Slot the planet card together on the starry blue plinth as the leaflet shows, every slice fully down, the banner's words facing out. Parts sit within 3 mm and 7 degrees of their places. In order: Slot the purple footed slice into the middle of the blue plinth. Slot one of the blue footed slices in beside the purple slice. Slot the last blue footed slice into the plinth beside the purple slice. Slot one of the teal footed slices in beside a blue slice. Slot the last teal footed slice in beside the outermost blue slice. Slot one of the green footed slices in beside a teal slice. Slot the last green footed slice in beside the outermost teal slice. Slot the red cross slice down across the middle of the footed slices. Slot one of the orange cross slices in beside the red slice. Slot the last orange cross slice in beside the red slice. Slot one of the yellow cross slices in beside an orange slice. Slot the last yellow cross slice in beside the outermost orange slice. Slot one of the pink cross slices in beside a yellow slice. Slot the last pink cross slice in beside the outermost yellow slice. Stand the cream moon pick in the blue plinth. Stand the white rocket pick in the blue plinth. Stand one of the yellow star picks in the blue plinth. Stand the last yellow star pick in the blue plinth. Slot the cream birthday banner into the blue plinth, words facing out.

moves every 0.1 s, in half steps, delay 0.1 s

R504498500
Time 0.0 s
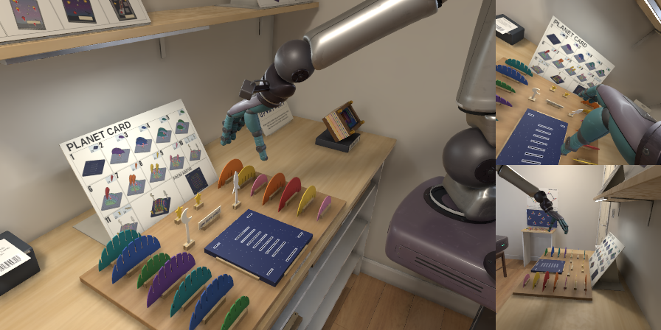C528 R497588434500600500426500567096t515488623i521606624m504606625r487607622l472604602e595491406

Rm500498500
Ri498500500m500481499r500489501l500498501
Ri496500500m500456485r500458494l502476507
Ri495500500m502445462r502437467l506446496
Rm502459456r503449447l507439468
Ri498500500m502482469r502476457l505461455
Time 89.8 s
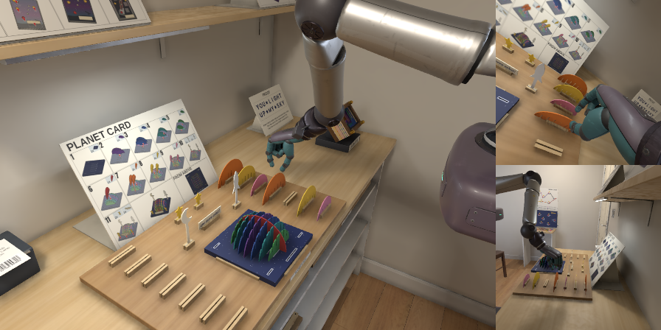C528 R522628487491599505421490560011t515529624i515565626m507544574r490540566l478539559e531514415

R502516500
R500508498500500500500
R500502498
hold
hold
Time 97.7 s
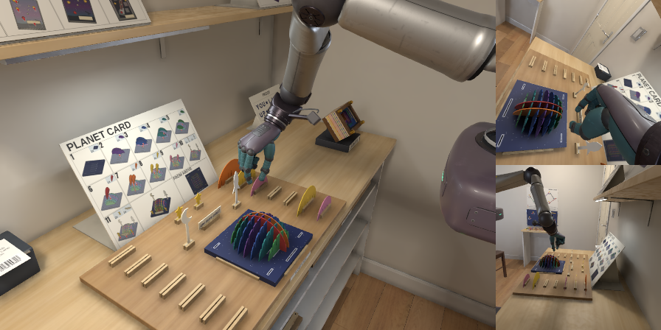C528 R504613448494600493415492448011t515529625i515565626m507545572r490541565l478539559e529506403

R462502647502584502500m500499501
R462518645502584502500m500500501
R460530645504584502500
R462542645504584502500
R461552643504584502500
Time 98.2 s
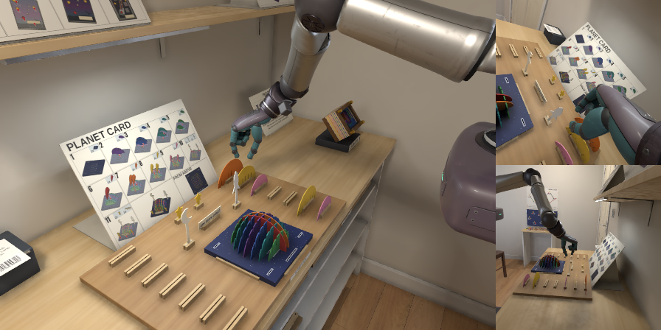C528 R495614482491600499401491512011t515529625i515565626m507544574r490540566l479539560e531513414

R464562635504580502500
R467566621504572500500
R476562590504554500500
R484552559504536500500
R493540527
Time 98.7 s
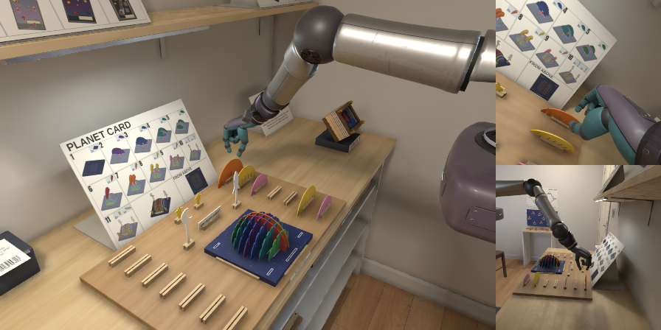C528 R488626507492600504418491557011t515529625i515565626m507544574r490540566l479539560e533526421

R497528510502508502500
R500516502
hold
hold
hold
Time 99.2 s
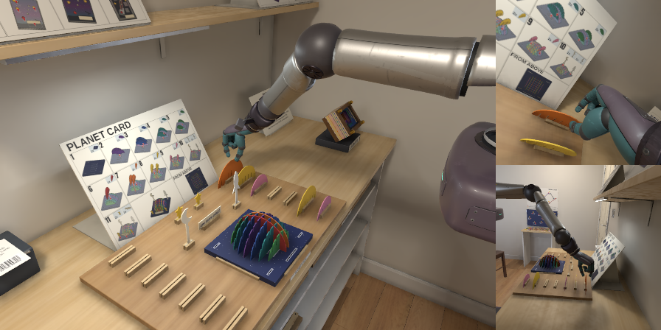C528 R487632511491599506423490563011t515529625i515565626m507544574r490540566l479539560e534532423

R502510498500502500500t500506500i501493500
R502520498e500524500
R504524498t500506500i501493500
R504518500t500505500i501493500
Rt500505500i501493500
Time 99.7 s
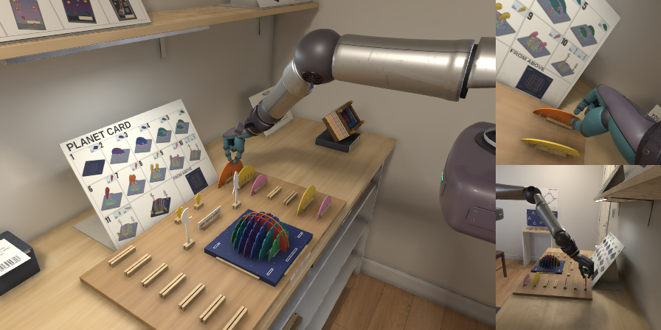C528 R487635511492599506424490564000t515535625i516557626m507544574r490540566l479539560e534535423

Rt500505500i501494499
Rt500506500
Rt500503499i500497499
Rt501508497i501494498m500500499r500500499l500500499
Rt501509496i501492497m500500497r500500497l501500497
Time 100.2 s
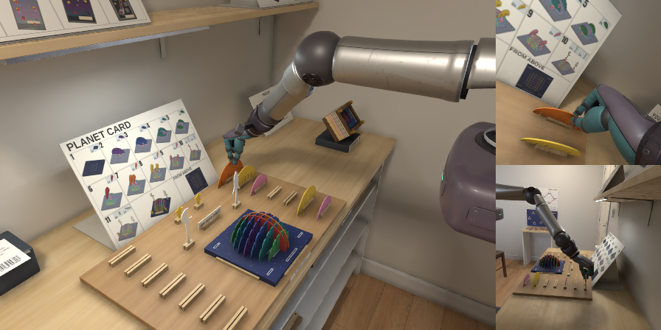C528 R488636511491599506424490564000t515538625i517551625m507544574r490540566l478539559e534536423

R500496498i501493498
R502492498t501508497m500500497r500500497
R502486498i501495498m500500497r500500497l500500498
R502478498
R502472498m500500497r500500497l500500498
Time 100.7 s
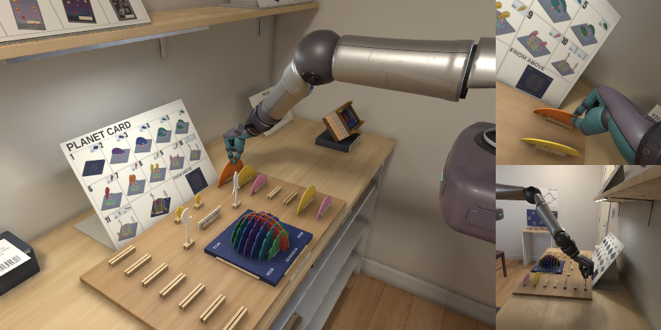C528 R487635511491599506424490564000t515537625i517549625m507544569r490540562l479539556e534535423

R502462498m500500497l501501498
R503446494500498500500
R506426485500492500500t501510497m500500497r500501498l500501498
R510402461500480498500
R517386433500466500500e489402455
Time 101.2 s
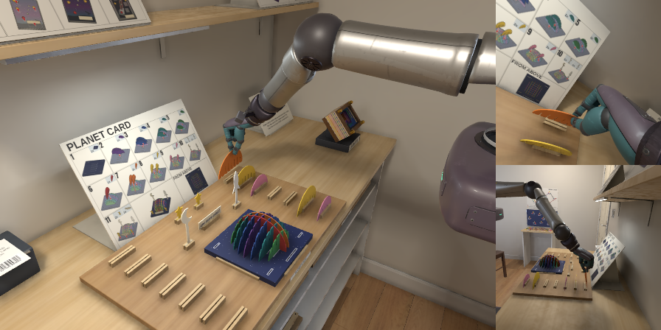C528 R488624509491599506422490562000t515537625i517549625m507544565r490541558l479541553e533528421

R523386402500448500500i500497499r500502499e493396449
R527400378500436500500
R529422360500426500500
R532442353498420500500
R532462349498418500500
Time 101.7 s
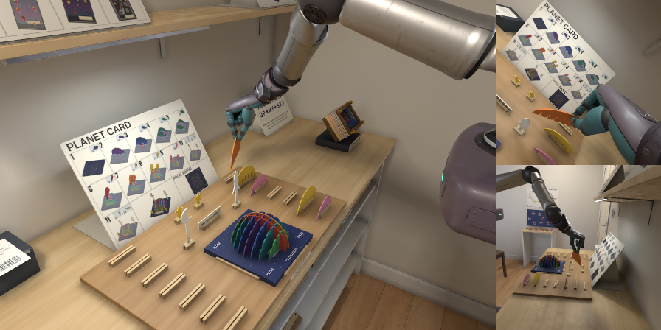C528 R492602484490599503403489520000t515537624i517550625m507544564r490542557l479541552e532503409

R532478347498416500500
R532494347498418500500
R532504347498416500500
R532518347498416498500e487496456
R532528347498418498500e481508452
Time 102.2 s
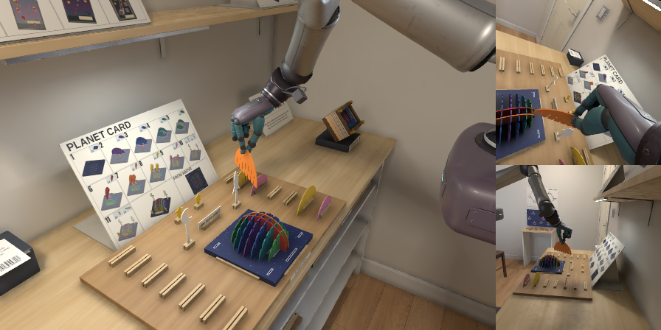C528 R498601451490599497408490462000t515537624i517550625m507544564r490542557l479541552e532496400

R531538357498424498500
R528544372496432500500
R522546404498448500500
R515542437498466500500
R509534469498482500500
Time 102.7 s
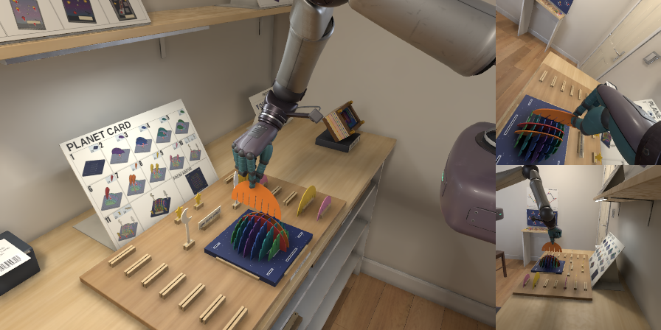C528 R503609426493600493434490426000t515537624i517550625m507544564r490542557l479541552e528499391

R505524488
hold
R502506500t503510497m500501500l500501500
hold
hold
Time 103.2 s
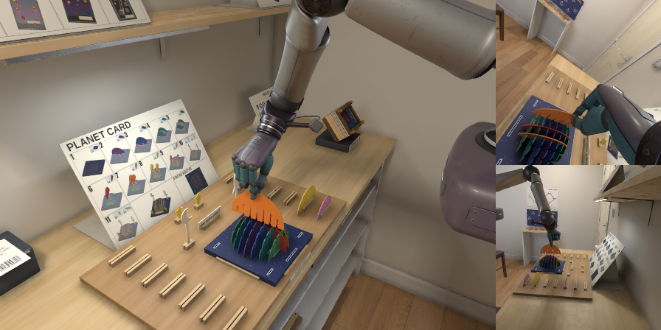C528 R503613425494599491437489423000t515538624i517550625m507545564r490543557l478541552e527502392

hold
hold
hold
R504498500
R504498502
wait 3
R502502498504500496500
R498506498509502493500
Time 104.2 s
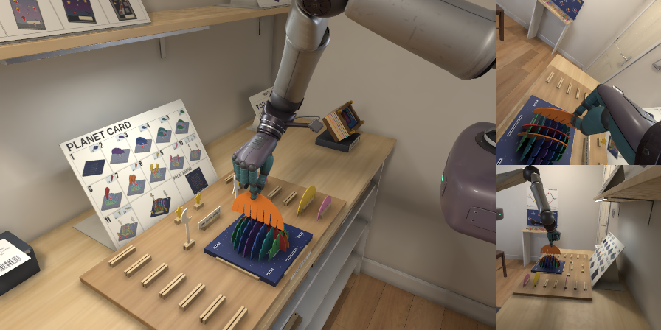C528 R503613425494599492436490424000t515538624i517550625m507545564r490543557l478542552e527502392

R498516498
R500526500
R502540500
R502550500
R502556500
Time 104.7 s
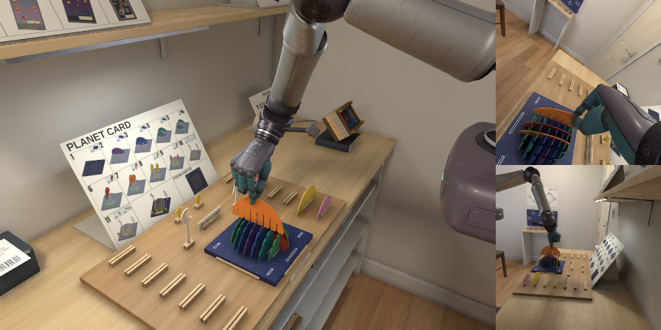C528 R503618425497600495435495424000t515538624i517550625m507545564r490543557l478542552e525506391

R504556500
R504552500
R504542500
R502526500
hold
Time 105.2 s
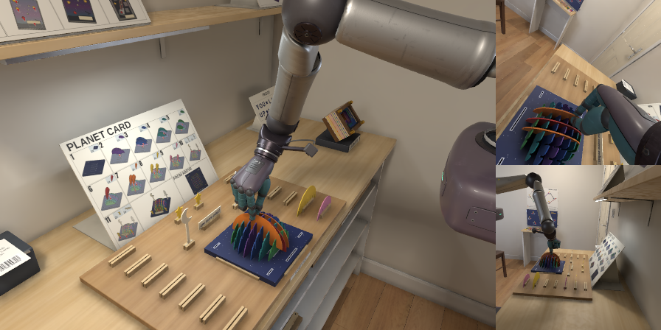C528 R503629425497600495436495424000t515538624i517550625m507545564r490543557l478542552e524512394

Rt501510497
hold
hold
R502500500t501507498i501496499
Rt500502500i500499500
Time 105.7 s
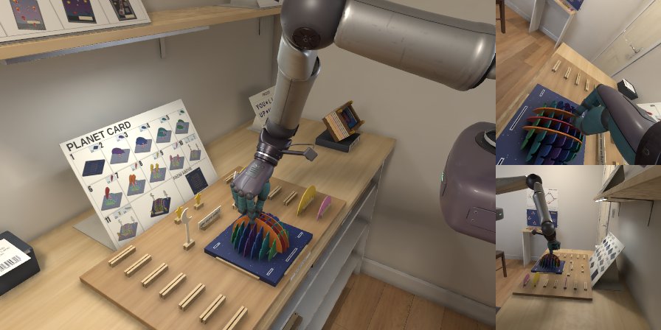C528 R503630425497600495435494424000t515538624i517550625m507545564r490543557l478542552e524514394

Rt500499500i500501500
R502496500t500497500i499503501
R502488498t500495500i499505501e499498490
R502476498t501487499i498518500m500499504r500498503l500499502
R502464498i498516500m500499507r500498504l501497503
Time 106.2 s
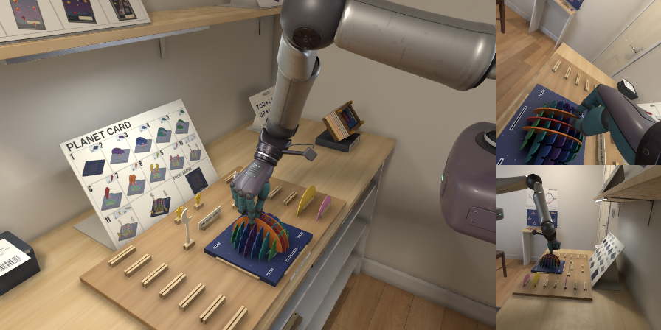C528 R503629425497600495435495424000t515534625i516553626m507545564r490542557l478542552e524513393

R504454502500502500500t500490499i499511499m500499507r500497504l500499503
R511446511500508500500t500497500i500502499m500499504r500498503
R522438522500520500500t499504501m500500502r500500502l500500502
R542438545500540502500t500506501m499500502r500500502
R559442567500560502500r500500502l500500502
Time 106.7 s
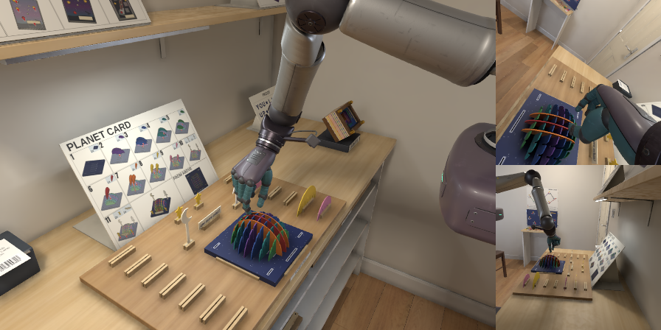C528 R504619427497600496430495428014t515525625i515565625m507543572r490539563l478540556e526504392

R574458582500574502500r500500502l500500502
R579474589500580502500m500500501e523470545
R581492591500582502500r500501502l501499502e519488548
R581504591500582504500e515500552
R581520589500584504500e514512556
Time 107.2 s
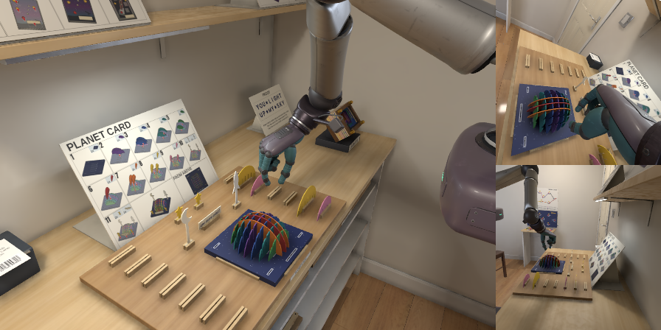C528 R519612444493600498403493475010t515529625i515565625m506543574r490540566l479539559e531498402

R583532589500584502500e512522558
R583544589500584502500e510534559
R581554589502582502500
R575562584502578502500
R568568576502572502500
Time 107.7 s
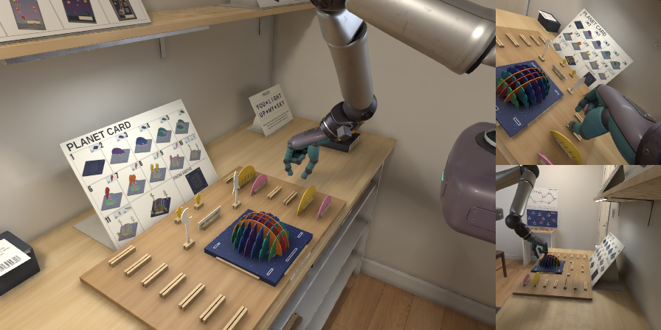C528 R536621463491600503407491535010t515529625i515565625m506543574r490540566l479539560e534504415

R552562558502554502500
R536554538502536500500
R518540520502518500500e497540514
R507528507e494530503
R502516500
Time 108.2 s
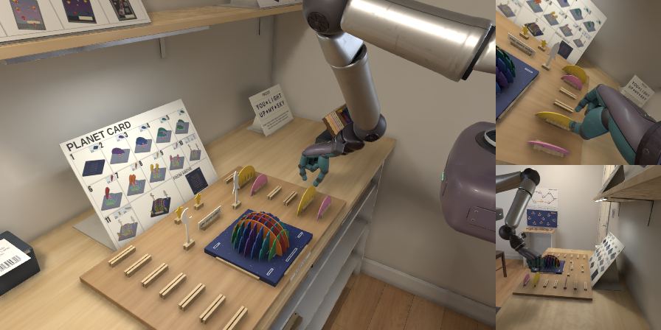C528 R545632473492599506423490563010t515529625i515565625m506543574r490540566l479539560e535513421

R500506498500500500500
hold
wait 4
R500500498
hold
hold
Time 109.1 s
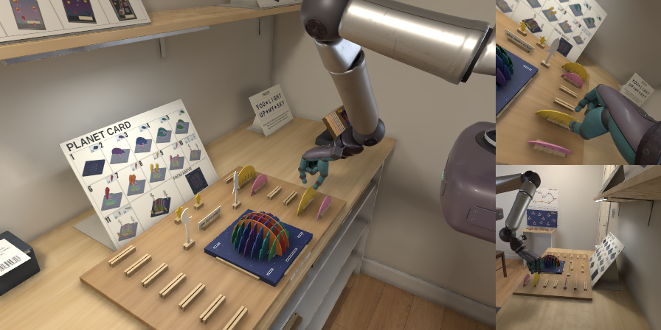C528 R545634473492599506423490563010t515529625i515565625m506543574r490540566l479539560e535515421

hold
R502508500t500506499i500496500
R502516500
R502520500i500496500
R500514500t499504500i500496500
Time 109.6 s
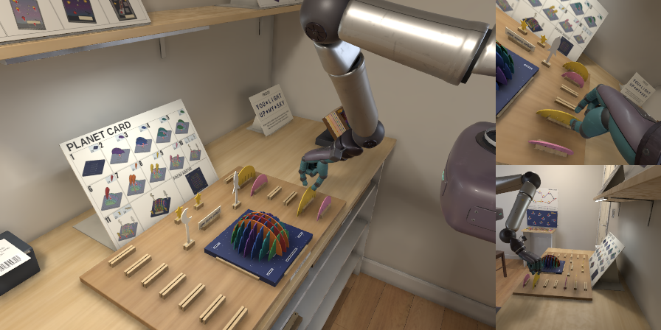C528 R545636473492599506423490563004t515534624i516562625m506543574r490540566l479539560e534516421

R502508500500502500500i500496500
Rt500503500i501496500
Rt500504500i500496500
Rt500504500i500496500
Ri500496500
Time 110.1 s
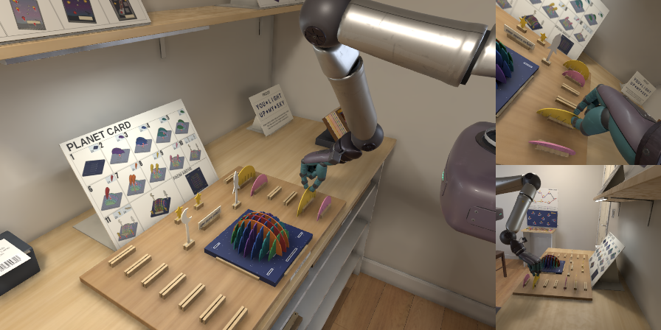C528 R545637473492599506424490564000t515539624i516556626m506543574r490540566l479539560e534518422

Rt500504500i501495500
R502496500t500502499i500497499
R502492500t501506497i501494497m500500497r500500497l500501498
R502488500t501506497l501500497
R502482498t501510497i501492497m500500497l501500497
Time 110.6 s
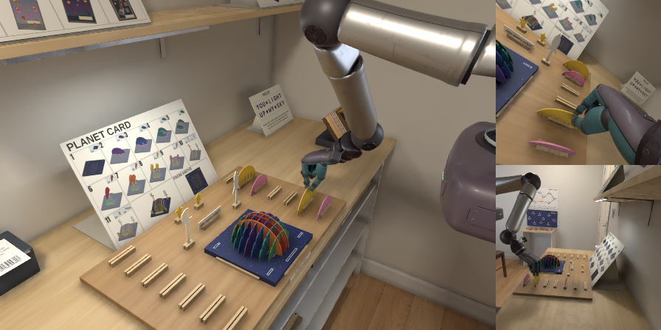C528 R545637473492599506424490564000t515540624i516553626m506543573r490540565l479539559e534517422

R500474496500498500500t501509498m500500497r500500497l500500497
R497464494500494500500m500500497
R487452487500482500500m500500497r500500497l500500498
R479442474500468500500m500500497r499500497l500501498e500458478
R464430460500450500500e501448470
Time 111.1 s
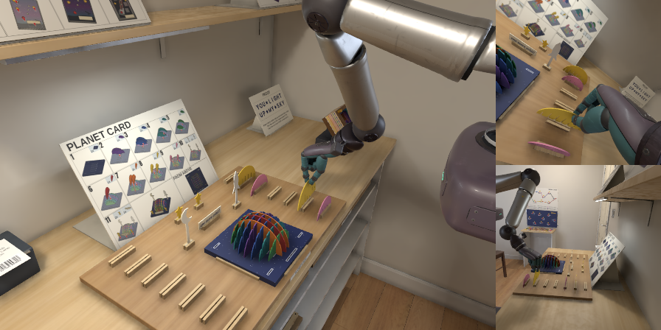C528 R544630472492600505420490559000t515541624i516553626m506543568r491540561l479539555e535512420

R453422447500436500500m500500497r500501498l500501498e500444462
R446420438500426500500e500442458
R445424434500420502500e498450458
R443434434498418502500m500501499r499501499l500501499
R443444434498418500500
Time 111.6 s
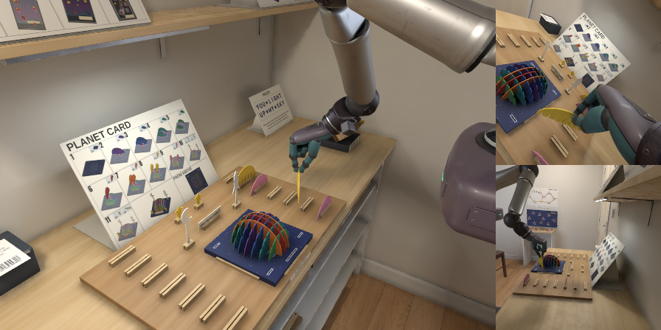C528 R532613459490599501401490509000t515541624i516553626m506544565r490541558l478541552e535499411

R441456433498418500500
R441468433500418500500
R441482433498418500500e483510468
R441496435498420500500e477522467
R444514438498424500500
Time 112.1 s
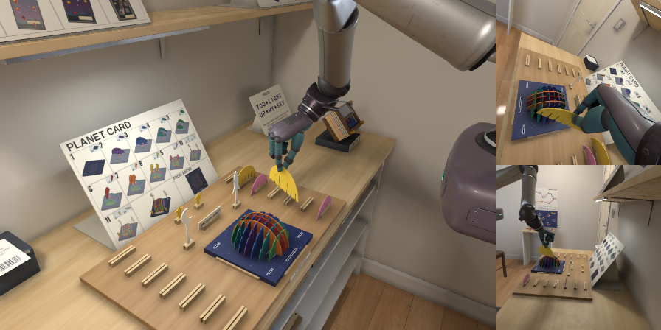C528 R519607445492600495413490451000t515541624i516553626m506544564r490542557l478541552e532497403

R452528445500432500500
R464538458500450502500
R477540473500468502500
R489536487498484502500
R498526496
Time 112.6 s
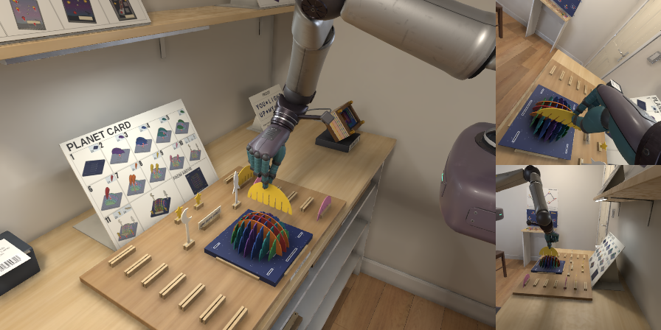C528 R511614436494599492436490424000t515541624i516553626m506544564r490542557l478541552e528505401

R502514498
hold
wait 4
R504500502
hold
hold
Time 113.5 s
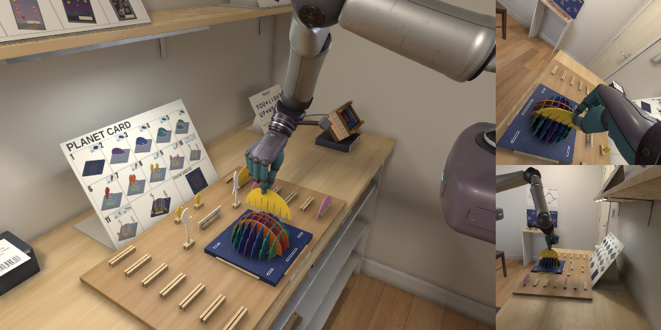C528 R511616436494599491436489424000t515541624i516553626m506544564r490542557l478541552e528507401

hold
R504502502498500500500
R506506505494500501500
R506516505
R506524503
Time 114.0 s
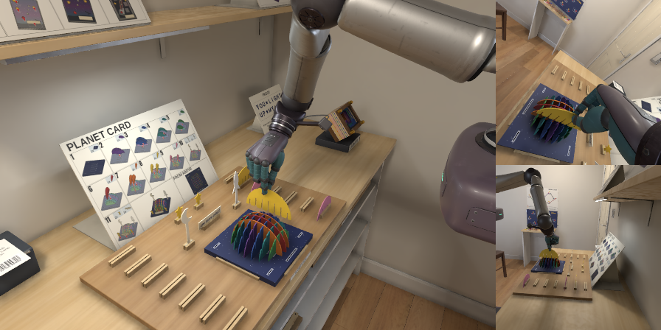C528 R511617437493599489436487424000t515541624i516553626m506544564r490542557l478541552e528508404

R502536500
R502544500
R502548498
R502548500
R502544500
